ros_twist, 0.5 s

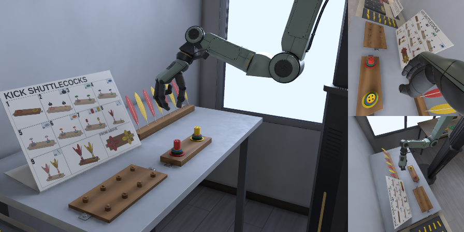R 418 312 986, -9 -6 -99, 19 98 -8, 28, tips 20 33 149, 31 80 150, 9 80 149, -13 48 79. Base. Camera -632 945 1344, 81 -49 -31, -52 -85 1

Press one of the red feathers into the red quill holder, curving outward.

twist: {linear: {x: 0.123, y: 0.103, z: 0.061}, angular: {x: -0.23, y: 0.10, z: -0.65}}
gripper: {position: 0.028}
thumb: {thumb_x: 0.000, thumb_y: 0.000, thumb_z: 0.000}
index: {index_x: 0.000, index_y: 0.000, index_z: 0.000}
middle: {middle_x: 0.000, middle_y: 0.000, middle_z: 0.000}
ring: {ring_x: 0.000, ring_y: 0.000, ring_z: 0.000}
cmd_vel: {linear: {x: 0.000, y: 0.000}, angular: {z: 0.000}}
